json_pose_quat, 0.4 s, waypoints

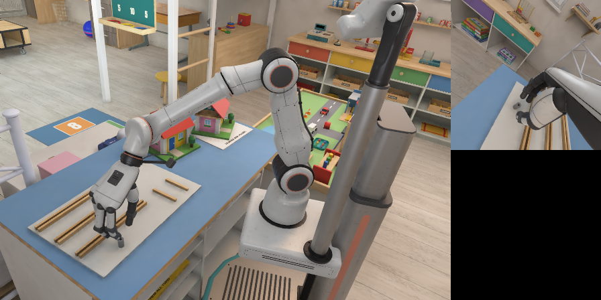R 530 283 79, 0 -1 -100, 31 95 -1, 36, tips 21 38 177, 34 95 178, 9 95 178, -14 57 94, -30 56 84. Base. Camera 146 918 819, 13 -83 -53, -97 -21 9
{"arm": {"position": [0.530, 0.283, 0.079], "rotation": [0.000, 0.156, 0.988, -0.005], "gripper": 0.036, "thumb": [0.021, 0.038, 0.177], "index": [0.034, 0.095, 0.178], "middle": [0.009, 0.095, 0.178], "ring": [-0.014, 0.057, 0.094], "little": [-0.030, 0.056, 0.084]}, "base": [0.000, 0.000, 0.000]}

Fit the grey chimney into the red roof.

{"arm": {"position": [0.528, 0.288, 0.034], "rotation": [-0.001, 0.154, 0.988, -0.002], "thumb": [0.022, 0.038, 0.177], "index": [0.033, 0.096, 0.178], "middle": [0.009, 0.096, 0.178], "ring": [-0.014, 0.057, 0.095]}}
